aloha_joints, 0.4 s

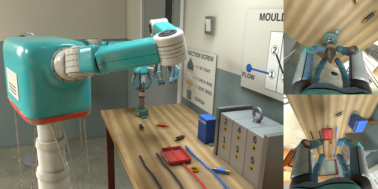R joints 83 74 -59 119 99 -114 128, 380 -336 269, -3 -29 -96, 42 -87 25, 50, tips 0 -32 123, 32 0 123, 0 32 123, -32 0 123. L joints 87 18 -66 69 -96 95 -44, 499 5 155, 0 0 -100, -36 -93 0, 37, tips 0 26 123, 26 0 123, 0 -25 123, -25 0 123. Torso joints 452. Base. Camera -332 -1177 520, 55 79 -27, 82 -57 0
[1.514, 0.317, -1.149, 1.205, -1.680, 1.652, -0.774, 0.30, 0.000, 0.026, 0.123, 0.026, 0.000, 0.123, 0.000, -0.025, 0.123, -0.025, 0.000, 0.123, 1.445, 1.300, -1.028, 2.073, 1.734, -1.983, 2.233, 0.40, 0.000, -0.032, 0.123, 0.032, 0.000, 0.123, 0.000, 0.032, 0.123, -0.032, 0.000, 0.123, 0.452, 0.000, 0.000, 0.000]

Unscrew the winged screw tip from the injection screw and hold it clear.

[1.517, 0.323, -1.161, 1.210, -1.668, 1.639, -1.684, 0.16, 0.000, 0.015, 0.123, 0.015, 0.000, 0.123, 0.000, -0.013, 0.123, -0.014, 0.000, 0.123, 1.444, 1.300, -1.029, 2.074, 1.732, -1.981, 2.233, 0.40, 0.000, -0.032, 0.123, 0.032, 0.000, 0.124, 0.000, 0.032, 0.124, -0.032, 0.000, 0.124, 0.452, 0.000, 0.000, 0.000]
